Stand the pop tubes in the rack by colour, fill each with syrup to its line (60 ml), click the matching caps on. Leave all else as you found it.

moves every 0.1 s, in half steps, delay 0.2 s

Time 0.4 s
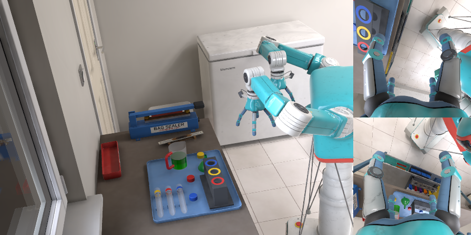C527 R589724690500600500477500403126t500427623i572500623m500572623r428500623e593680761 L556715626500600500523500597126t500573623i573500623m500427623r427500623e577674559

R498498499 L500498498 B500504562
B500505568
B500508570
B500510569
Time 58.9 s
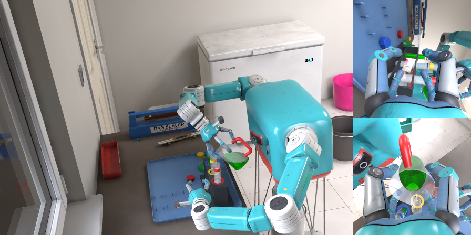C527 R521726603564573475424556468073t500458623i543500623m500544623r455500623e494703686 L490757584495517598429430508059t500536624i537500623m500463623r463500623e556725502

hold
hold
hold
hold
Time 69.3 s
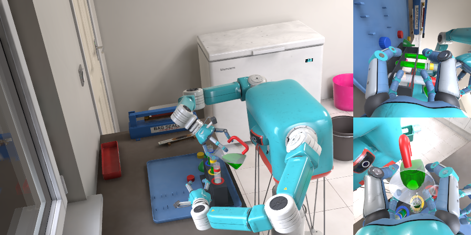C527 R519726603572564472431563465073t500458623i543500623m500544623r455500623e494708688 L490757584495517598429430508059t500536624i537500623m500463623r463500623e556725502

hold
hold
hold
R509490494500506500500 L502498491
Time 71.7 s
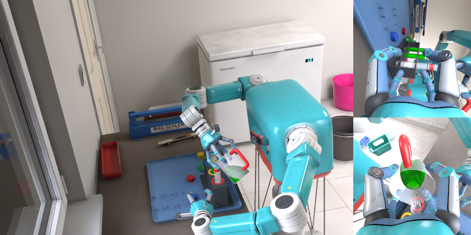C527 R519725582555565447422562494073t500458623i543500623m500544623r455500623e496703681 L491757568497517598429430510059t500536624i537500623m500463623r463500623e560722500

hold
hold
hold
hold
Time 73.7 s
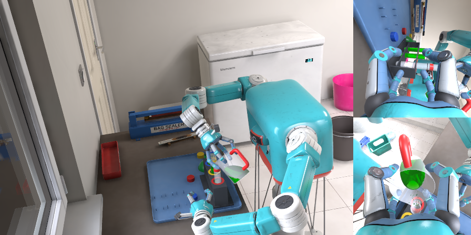C527 R519725582555565448422562494073t500458623i543500623m500544623r455500623e496703681 L491757568497517598429430510059t500536624i537500623m500463623r463500623e560722500

hold
hold
hold
hold
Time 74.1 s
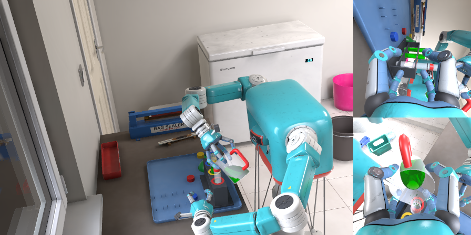C527 R519725582555565448422562494073t500458623i543500623m500544623r455500623e496703681 L491757568497517598429430510059t500536624i537500623m500463623r463500623e560722500

hold
hold
hold
hold
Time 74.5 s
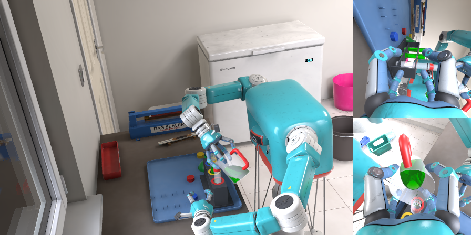C527 R519725582555565448422562494073t500458623i543500623m500544623r455500623e496703681 L491757568497517598429430510059t500536624i537500623m500463623r463500623e560722500

hold
hold
hold
hold
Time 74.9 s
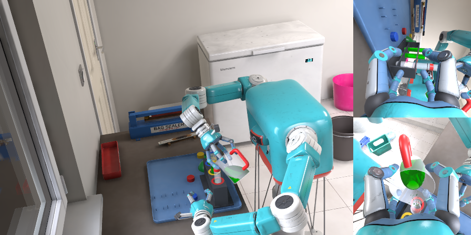C527 R519724582555565448422562494073t500458623i543500623m500544623r455500623e496703681 L491757568497517598429430510059t500536624i537500623m500463623r463500623e560722500

hold
hold
hold
hold
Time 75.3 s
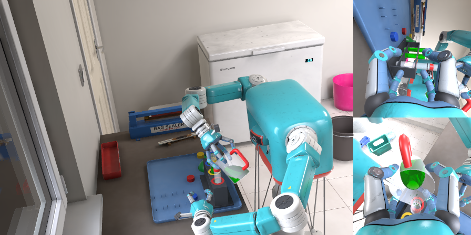C527 R519724582555565448422562494073t500458623i543500623m500544623r455500623e496703681 L491757568497517598429430510059t500536624i537500623m500463623r463500623e560722500

hold
hold
hold
hold
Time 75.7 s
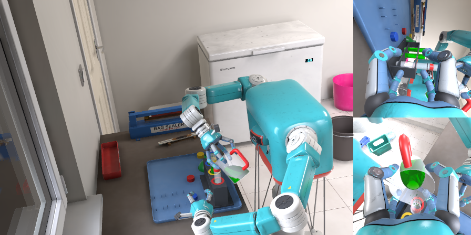C527 R519725582555565448422562494073t500458623i543500623m500544623r455500623e496703681 L491757568497517598429430510059t500536624i537500623m500463623r463500623e560722500

hold
hold
hold
hold
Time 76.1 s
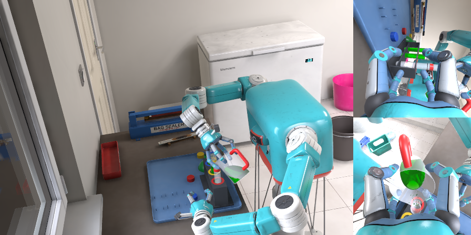C527 R519724582555565448422562494073t500458623i543500623m500544623r455500623e496703681 L491757568497517598429430510059t500536624i537500623m500463623r463500623e560722500

hold
hold
hold
hold
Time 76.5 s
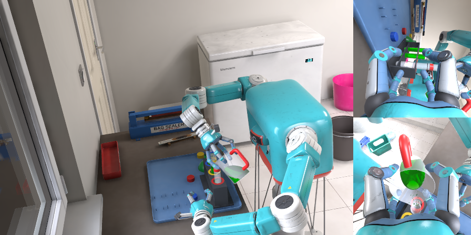C527 R519724582555565448422562494073t500458623i543500623m500544623r455500623e496703681 L491757568497517598429430510059t500536624i537500623m500463623r463500623e560722500

hold
hold
hold
hold
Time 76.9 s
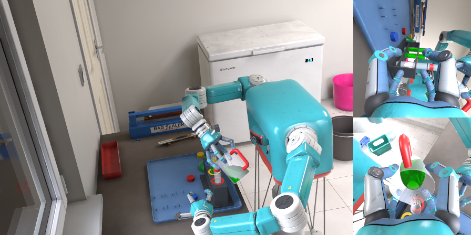C527 R519725582555565448422562494073t500458623i543500623m500544623r455500623e496703681 L491757568497517598429430510059t500536624i537500623m500463623r463500623e560722500

R498504507495500495500
R495508512489500490500
R495502512486500487500
R498494507486500487500
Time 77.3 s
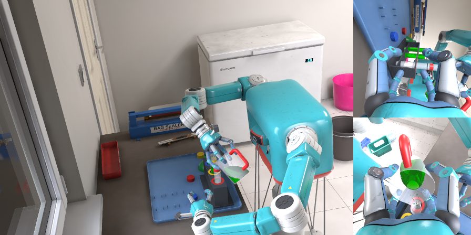C527 R519726583556562446423564493073t500458623i543500623m500544623r455500623e496705682 L491757567497517599429430510059t500536624i537500623m500463623r463500623e560722500

R499492502489500488500
R499494502491500490500
R499494504492500492500e497514511
R499494504492500492500
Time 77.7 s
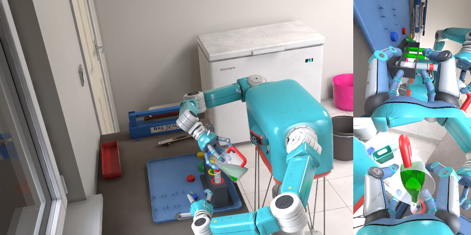C527 R518725584562551440430570487073t500458623i543500623m500544623r455500623e494713686 L491757568497517598429430510059t500536624i537500623m500463623r463500623e560722500

R499494502494500493500 L502496500
R500494502495500495500
R502494501495500497500
R500496502497500497500
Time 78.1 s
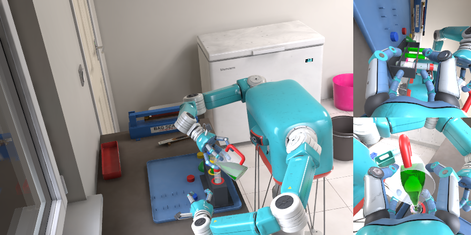C527 R517724584564546438433572484073t500458623i543500623m500544623r455500623e494715687 L491757567497517598429430510059t500536624i537500623m500463623r463500623e560723500

R500496502
hold
R502496501498500499500
hold
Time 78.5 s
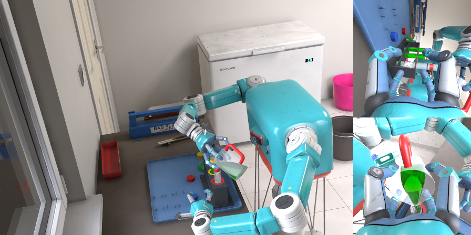C527 R517724585565543438434573482073t500458623i543500623m500544623r455500623e494716688 L491757567497517598429430510059t500536624i537500623m500463623r463500623e560723500

hold
hold
R500496502498500499500
hold
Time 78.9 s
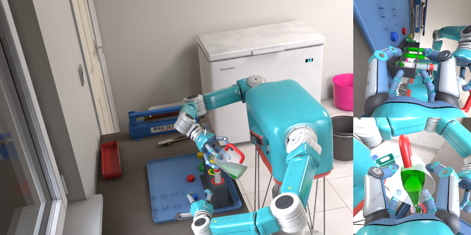C527 R517724585565542437435573482073t500458623i543500623m500544623r455500623e494717688 L491757567497517598429430510059t500536624i537500623m500463623r463500623e560723500

hold
R502496500500500498500
hold
R502496501498500499500
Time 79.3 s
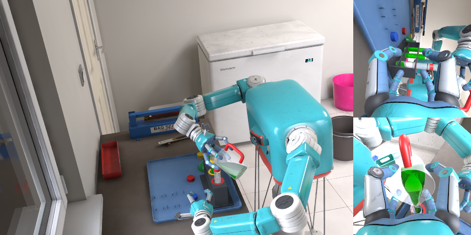C527 R517724585566541437435574481073t500458623i543500623m500544623r455500623e494718688 L491757567497517598429430510059t500536624i537500623m500463623r463500623e560723500

hold
hold
hold
R500496500498500499500
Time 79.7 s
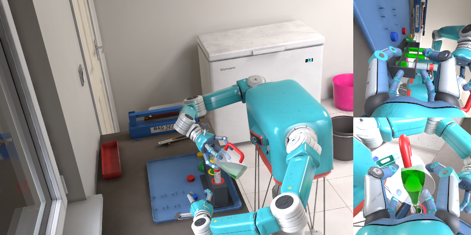C527 R517724585566540436436574480073t500458623i543500623m500544623r455500623e494718688 L491757567497517598429430510059t500536624i537500623m500463623r463500623e560723500

hold
hold
R502496501500500498500
R502496501497500497500
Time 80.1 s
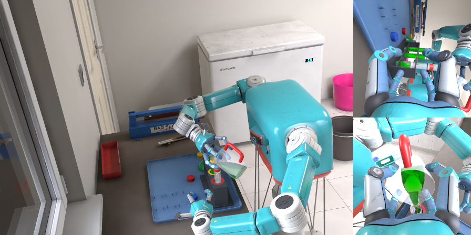C527 R517724585566539436436574480073t500458623i543500623m500544623r455500623e494719688 L491757567497517598429430510059t500536624i537500623m500463623r463500623e560723500

hold
hold
R502496501
hold
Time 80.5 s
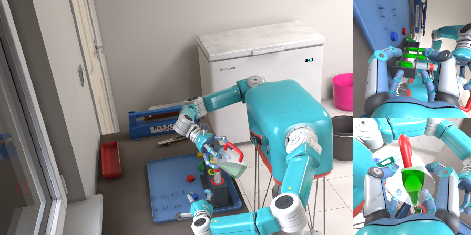C527 R517724585567537436437575479073t500458623i543500623m500544623r455500623e494720689 L491757567497517598429430510059t500536624i537500623m500463623r463500623e560723500

hold
hold
hold
hold
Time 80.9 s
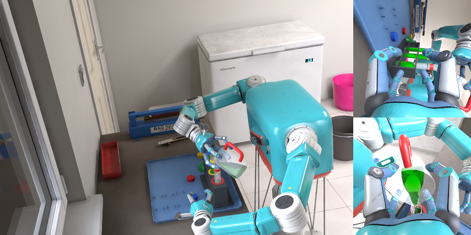C527 R517724585567538436437575479073t500458623i543500623m500544623r455500623e494720689 L491757567497517598429430510059t500536624i537500623m500463623r463500623e560723500

hold
hold
hold
hold
